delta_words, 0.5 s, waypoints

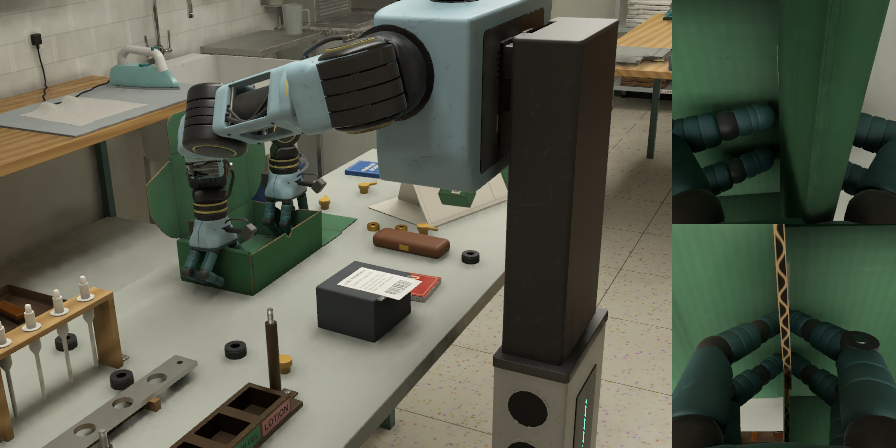R -122 642 1623, -1 100 0, -49 -1 -87, 0, tips 18 -5 130, 19 8 131, -19 7 128, -19 -5 127. L -239 662 1417, 1 99 -10, -49 -8 -87, 14, tips 19 16 107, 19 -14 103, -19 -15 105, -19 15 108. Base. Camera 662, -1 36 93, 100 4 0

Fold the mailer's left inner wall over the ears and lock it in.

R down 5 tipaway 0t500524485i501465474m501473482r501527482 L left 1 up 4 near 1 tipaway 2 ccw 1 tipright 2 open 1t500500499i500500500m500500500r500497498 B500500500
